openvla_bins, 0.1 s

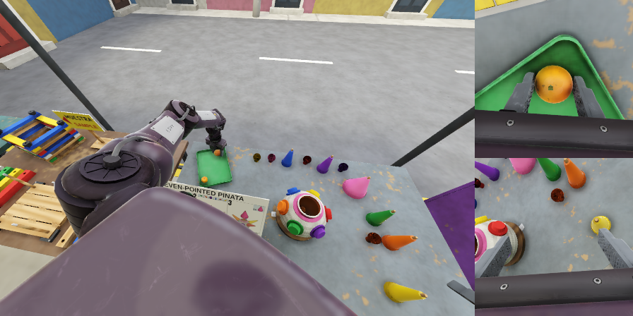R 528 334 345, 15 0 99, 65 76 -10, 110. L -120 -33 969, 0 59 81, 89 36 -27, 48. Base. Head 40 54. Camera 1566, 0 -59 -81

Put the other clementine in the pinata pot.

128 128 128 128 128 128 255 128 128 128 128 128 128 104 128 128 128 128 128
